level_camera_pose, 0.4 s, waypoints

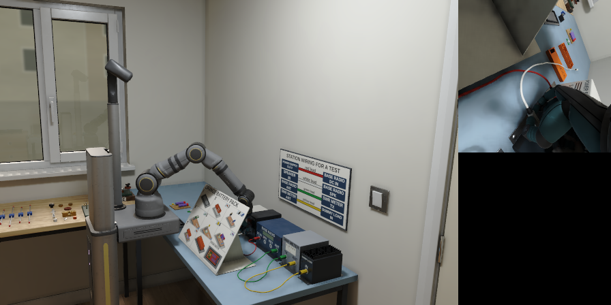R 96 726 1755, 35 93 -10, -46 26 85, 3, tips 16 27 90, 16 48 92, 5 38 54. Base. Camera 760, 0 18 98, 100 -2 0
R524682689535593490454526585003t500500500i500500500m500500500 B500500500

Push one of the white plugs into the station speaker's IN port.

R526681690535593491452526584000t501520488i503482487m500499500
